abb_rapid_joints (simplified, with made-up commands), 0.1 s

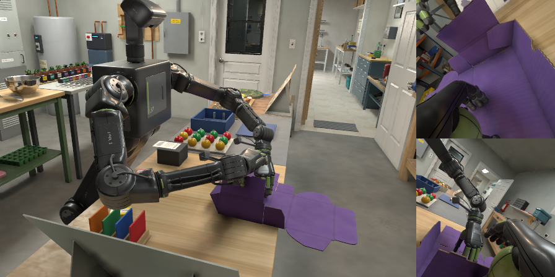R joints 41 46 -47 97 118 -49 -58, 465 -84 160, 4 57 -82, 24 79 56, 79, tips 15 0 125, 21 94 126, 4 94 125, -13 95 122, -28 94 107. L joints 66 34 -90 84 93 -42 -37, 485 62 17, 0 -1 -100, -22 97 -1, 59, tips 15 -10 124, 21 -84 126, 4 -83 126, -12 -83 122, -27 -83 111. Torso joints 446. Base. Camera 594 -1028 617, -26 90 -34, 96 29 3
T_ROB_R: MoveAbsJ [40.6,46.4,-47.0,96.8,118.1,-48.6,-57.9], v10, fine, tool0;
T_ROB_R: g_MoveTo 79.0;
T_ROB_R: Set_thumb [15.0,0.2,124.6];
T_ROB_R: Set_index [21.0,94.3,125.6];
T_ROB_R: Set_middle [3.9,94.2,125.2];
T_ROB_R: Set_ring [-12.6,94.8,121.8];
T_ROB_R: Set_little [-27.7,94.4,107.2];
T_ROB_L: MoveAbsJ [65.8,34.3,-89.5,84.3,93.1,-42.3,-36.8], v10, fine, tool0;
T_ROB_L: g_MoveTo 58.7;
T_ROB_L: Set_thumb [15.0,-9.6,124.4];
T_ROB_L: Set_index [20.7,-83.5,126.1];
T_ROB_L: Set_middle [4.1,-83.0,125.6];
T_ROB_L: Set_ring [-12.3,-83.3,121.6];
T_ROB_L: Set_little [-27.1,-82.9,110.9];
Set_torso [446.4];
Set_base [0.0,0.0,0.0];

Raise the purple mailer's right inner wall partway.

T_ROB_R: MoveAbsJ [43.9,49.8,-45.5,98.9,118.7,-51.6,-53.5], v300, fine, tool0;
T_ROB_R: g_MoveTo 77.2;
T_ROB_R: Set_thumb [15.1,1.8,124.3];
T_ROB_R: Set_index [21.0,93.7,125.1];
T_ROB_R: Set_middle [3.9,93.7,125.7];
T_ROB_R: Set_ring [-12.6,94.3,121.3];
T_ROB_R: Set_little [-27.1,94.8,106.8];
T_ROB_L: MoveAbsJ [64.7,33.7,-90.0,82.9,92.9,-41.9,-37.4], v100, fine, tool0;
T_ROB_L: g_MoveTo 44.0;
T_ROB_L: Set_thumb [15.1,-17.0,124.4];
T_ROB_L: Set_index [21.7,-83.5,126.0];
T_ROB_L: Set_middle [3.2,-83.6,127.0];
T_ROB_L: Set_ring [-12.4,-83.2,121.6];
T_ROB_L: Set_little [-27.9,-85.7,109.1];
Set_base [0.2,0.0,0.0];
